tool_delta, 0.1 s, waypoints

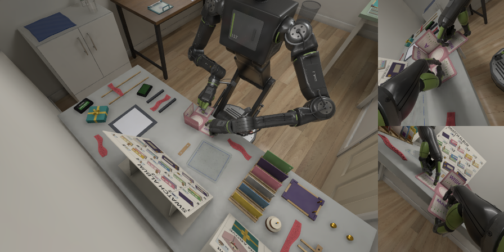R 74 843 645, -17 93 -32, -44 -36 -82, 32, tips 16 15 108, 16 79 108, 6 44 74, -10 40 66, -21 39 59. L 117 836 500, -8 100 3, 84 8 -53, 0, tips 33 -78 95, 29 -112 120, 5 -40 64, -10 -37 58, -22 -38 54. Base. Camera 838, -2 84 55, 100 3 0

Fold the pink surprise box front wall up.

R500508487504500500501t500500500i500500500m500500500r500500500l500500499 L501501505497500500500t500500501i499503502m500500500r500500500l501501501 B500500500
